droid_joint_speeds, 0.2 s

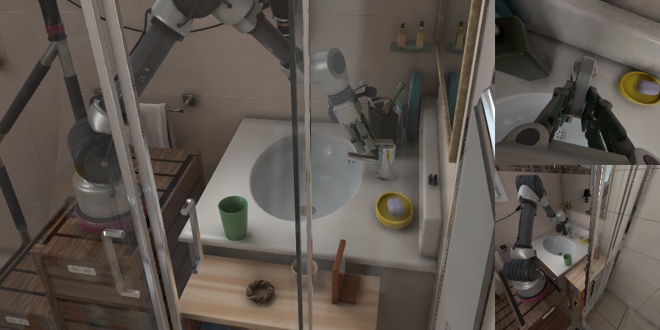R joints -39 35 104 -35 23 -114, 856 256 107, 42 6 -91, 6 -100 -3, 23. Camera 925 -1038 878, -25 80 -54, 96 25 -7

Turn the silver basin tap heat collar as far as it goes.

[-0.06, 0.06, -0.12, 0.05, 0.10, 0.73, 0.83]
